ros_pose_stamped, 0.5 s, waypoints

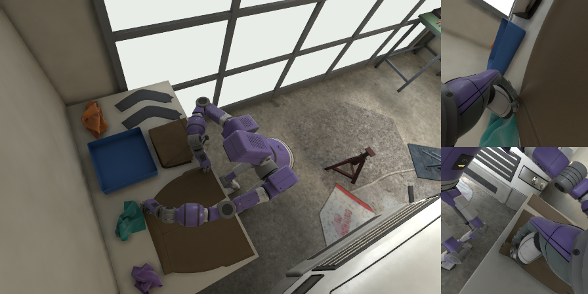R 312 -167 14, -8 4 -100, 3 100 3, 0, tips 17 46 118, 20 60 123, 4 62 123, -12 64 122. L 743 -96 16, 50 -7 -86, 2 100 -7, 2, tips 16 -45 119, 21 -61 123, 4 -63 124, -12 -63 122. Base. Camera 756 294 1469, -36 -32 -87, -83 54 15
right_pose: {position: {x: 0.3115, y: -0.1673, z: 0.0143}, orientation: {x: -0.013, y: -0.999, z: -0.017, w: 0.040}}
right_gripper: {position: 0.0000}
right_thumb: {thumb_x: 0.0166, thumb_y: 0.0464, thumb_z: 0.1183}
right_index: {index_x: 0.0204, index_y: 0.0601, index_z: 0.1233}
right_middle: {middle_x: 0.0041, middle_y: 0.0623, middle_z: 0.1230}
right_ring: {ring_x: -0.0123, ring_y: 0.0640, ring_z: 0.1218}
left_pose: {position: {x: 0.7429, y: -0.0956, z: 0.0157}, orientation: {x: 0.002, y: 0.965, z: -0.035, w: 0.259}}
left_gripper: {position: 0.0024}
left_thumb: {thumb_x: 0.0163, thumb_y: -0.0446, thumb_z: 0.1190}
left_index: {index_x: 0.0209, index_y: -0.0608, index_z: 0.1234}
left_middle: {middle_x: 0.0043, middle_y: -0.0633, middle_z: 0.1236}
left_ring: {ring_x: -0.0121, ring_y: -0.0634, ring_z: 0.1216}
base: {forward: 0.0000, left: 0.0000, turn_left: 0.000}

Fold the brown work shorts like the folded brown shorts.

right_pose: {position: {x: 0.3116, y: -0.1645, z: 0.0114}, orientation: {x: -0.012, y: -0.999, z: -0.016, w: 0.041}}
right_gripper: {position: 0.0068}
right_thumb: {thumb_x: 0.0158, thumb_y: 0.0390, thumb_z: 0.1222}
right_index: {index_x: 0.0205, index_y: 0.0592, index_z: 0.1243}
right_middle: {middle_x: 0.0041, middle_y: 0.0610, middle_z: 0.1240}
right_ring: {ring_x: -0.0124, ring_y: 0.0578, ring_z: 0.1220}
left_pose: {position: {x: 0.7449, y: -0.0909, z: 0.0120}, orientation: {x: 0.002, y: 0.966, z: -0.032, w: 0.257}}
left_gripper: {position: 0.0053}
left_thumb: {thumb_x: 0.0157, thumb_y: -0.0403, thumb_z: 0.1221}
left_index: {index_x: 0.0204, index_y: -0.0578, index_z: 0.1240}
left_middle: {middle_x: 0.0043, middle_y: -0.0623, middle_z: 0.1246}
left_ring: {ring_x: -0.0121, ring_y: -0.0581, ring_z: 0.1216}
